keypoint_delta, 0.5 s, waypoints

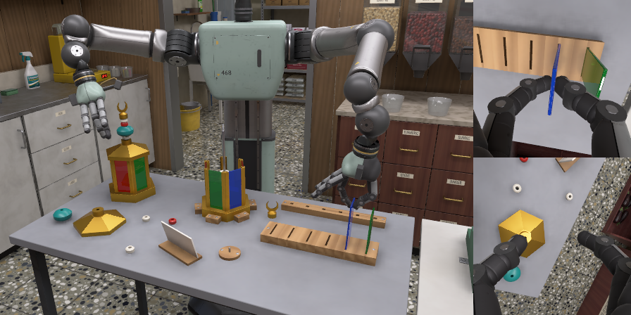R -382 354 1138, 32 90 -29, 13 -35 -93, 53, tips 0 -36 145, 23 103 129, 0 35 147, -23 103 129. L 291 502 969, -8 99 14, 92 13 -38, 0, tips 0 10 144, 23 -97 134, 0 -5 146, -23 -97 134. Base. Camera 1489, -1 36 93, 100 2 0

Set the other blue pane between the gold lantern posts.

R500500501499501503500498495t500500500i500500500m500500500r500500500 L453409554517501492527500517t500480489i500509506m500532479r500513509 B500500500
